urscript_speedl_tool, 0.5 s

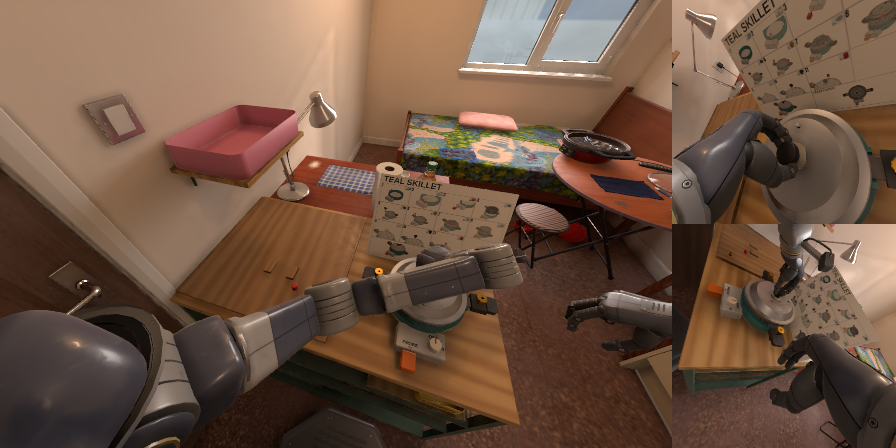R 522 482 174, 0 100 1, -65 -1 76, 39, tips 15 20 124, 24 74 126, 6 74 125, -10 40 66, -21 38 60. L 263 533 345, 0 100 -1, 25 -1 -97, 29, tips 15 -23 124, 25 -67 125, 6 -67 125, -10 -40 59, -21 -39 53. Base. Camera 674, 0 69 72, 100 0 0

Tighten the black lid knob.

speedl(in_tool([0.000, 0.000, 0.000, 0.00, 0.00, 0.00]), a=5) # right
rq_move(151) # right
set_thumb([0.000, 0.000, 0.000]) # right
set_index([0.000, 0.000, 0.000]) # right
set_middle([0.000, 0.000, 0.000]) # right
set_ring([0.000, 0.000, 0.000]) # right
set_little([0.000, 0.000, 0.000]) # right
speedl(in_tool([0.001, 0.000, 0.006, -0.01, 0.00, 1.34]), a=5) # left
rq_move(217) # left
set_thumb([0.000, -0.009, -0.004]) # left
set_index([-0.002, 0.005, -0.001]) # left
set_middle([0.000, 0.004, -0.001]) # left
set_ring([-0.002, -0.003, -0.004]) # left
set_little([-0.001, -0.002, -0.002]) # left
set_base([0.000, 0.000, 0.000])
